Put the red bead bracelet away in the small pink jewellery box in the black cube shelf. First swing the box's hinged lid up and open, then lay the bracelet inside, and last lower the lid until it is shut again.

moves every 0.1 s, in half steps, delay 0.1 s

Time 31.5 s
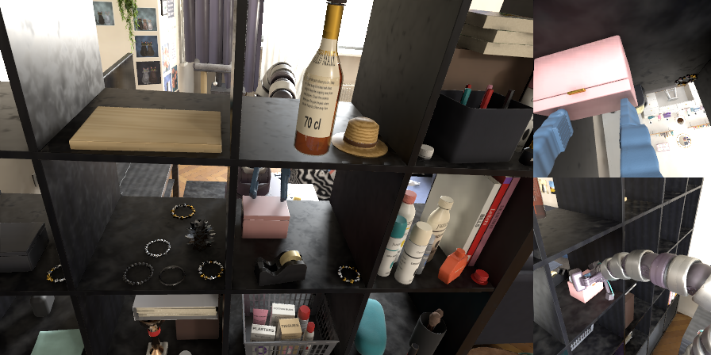C530 R520640463502559420600496499070e521579583

R501480508504498498500
R497470531503494500500
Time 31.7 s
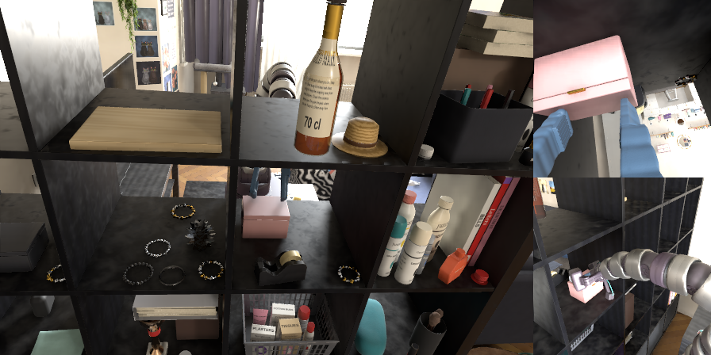C530 R520638463502561421600496500070e520579583

R495470559506490502509
R492476580510486503500
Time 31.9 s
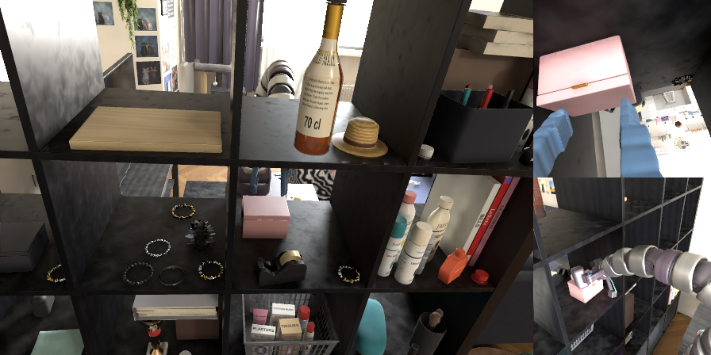C530 R520635469505562422600496503075e517577589

R492484596512486505511
R491486603512484505500
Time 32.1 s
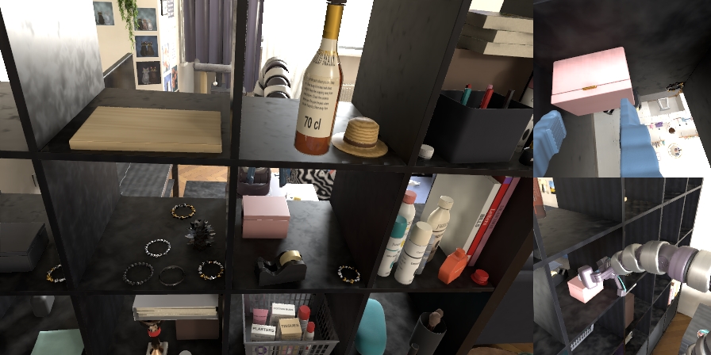C530 R519634479508565424600498509086e513576597

R491492603515484505504e471496570
R489492599515486505500
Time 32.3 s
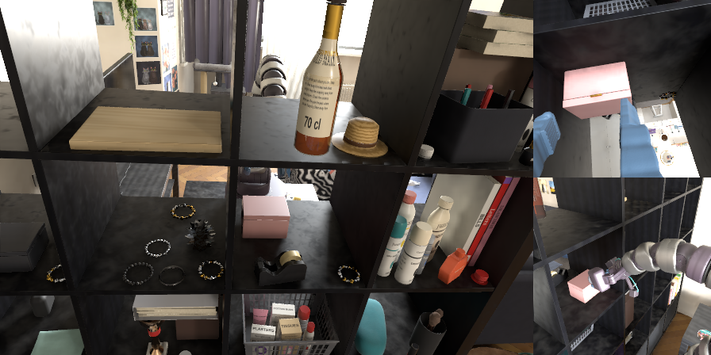C530 R518633491512568428599499515090e509576606

R493494589515486505500
R494494569512488505500
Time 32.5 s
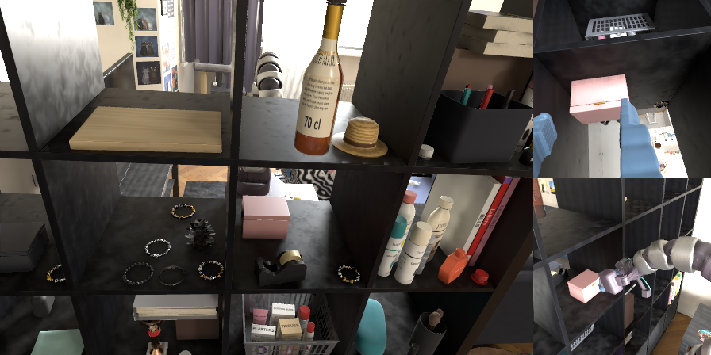C530 R518633501515571431598499520090e506576613

R495494543509494505500
R497498521
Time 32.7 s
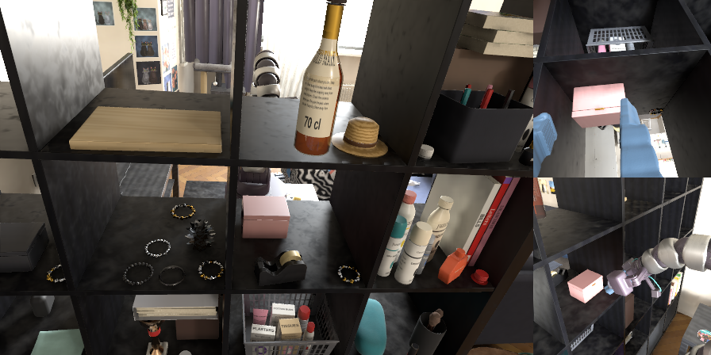C530 R517632506515573433597500523090e505577617

R499498504504498501500
hold
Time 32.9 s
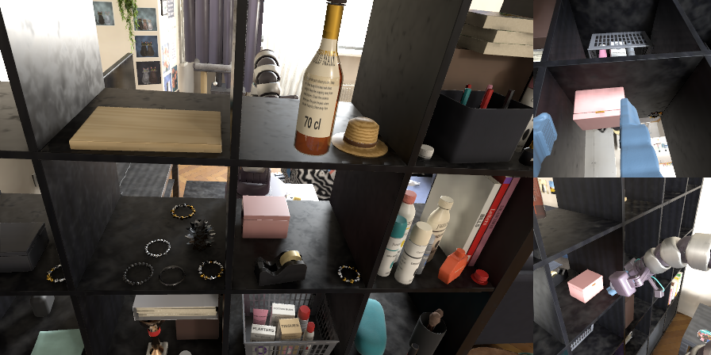C530 R517632507515574434597500523090e505576617

hold
hold
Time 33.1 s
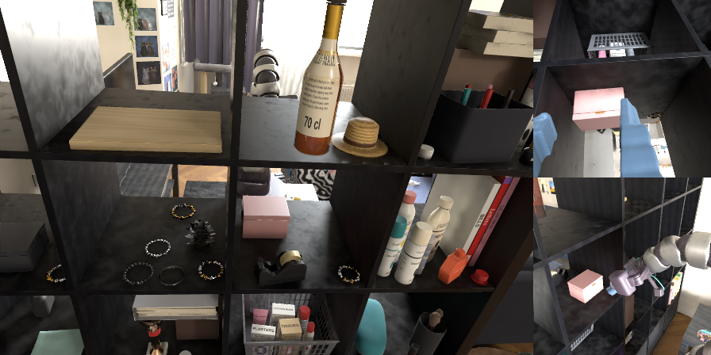C530 R517632507516574435597500524090e505576616

hold
R501500498
hold
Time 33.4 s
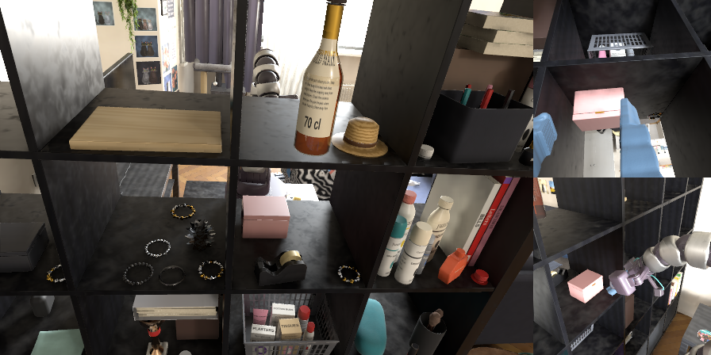C530 R517632507516574435597500524090e505576616

hold
R500498500
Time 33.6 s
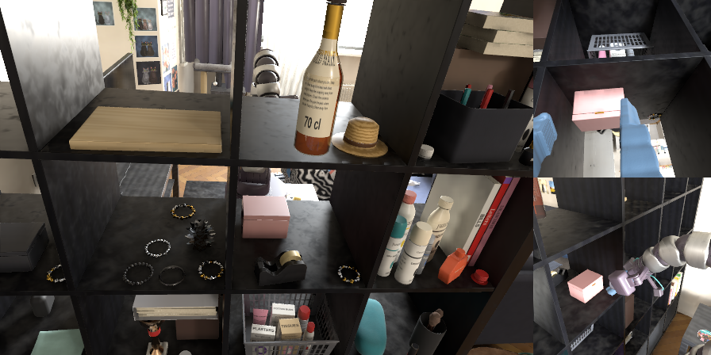C530 R517632506516574435597500524090e505576616

hold
hold
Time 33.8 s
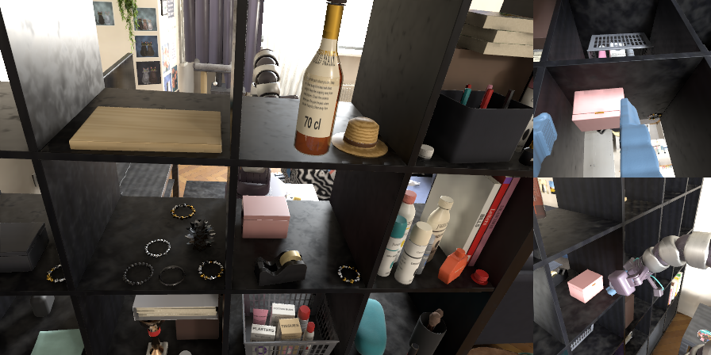C530 R517632506516574435597500524090e505576616

hold
hold
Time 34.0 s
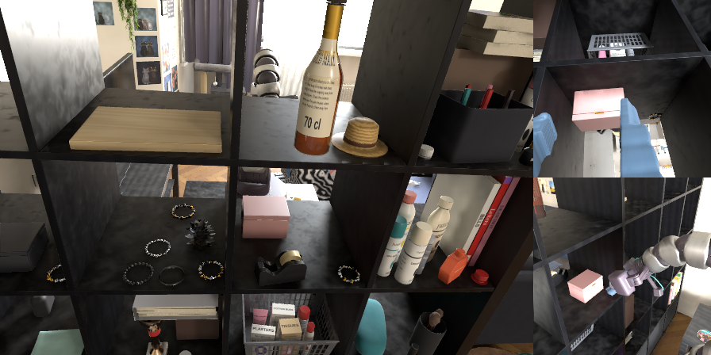C530 R517632506516574435597500524090e505576616

hold
hold
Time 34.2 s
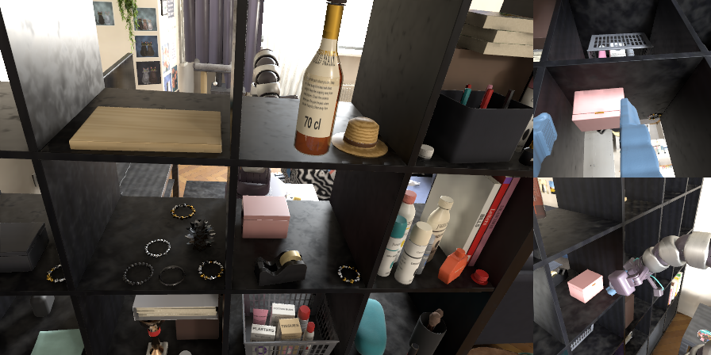C530 R517632506516574435597500524090e505576616

hold
hold
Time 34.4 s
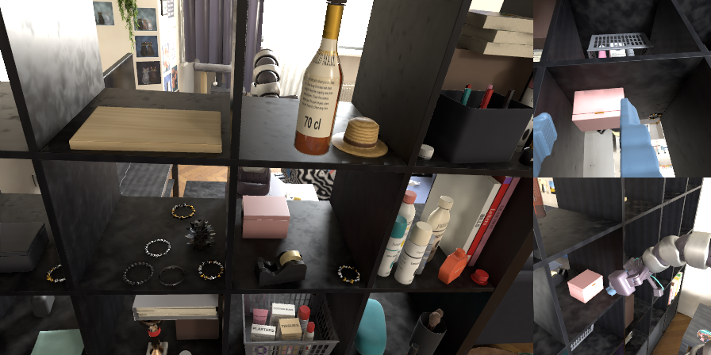C530 R517632506516574435597500524090e505576616

done
